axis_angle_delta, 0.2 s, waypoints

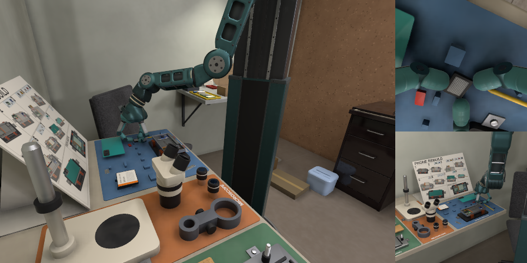R 238 -372 801, 0 0 -100, -78 63 0, 29, tips 0 -23 136, 20 11 136, -19 11 136. Base. Camera 769 213 1160, -80 -46 -38, -50 86 2

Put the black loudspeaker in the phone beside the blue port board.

position: 0.0 0.0 0.0; gripper: 0.9; thumb: 0.0 0.5 0.0; index: -0.4 -0.2 0.0; middle: 0.4 -0.2 0.0
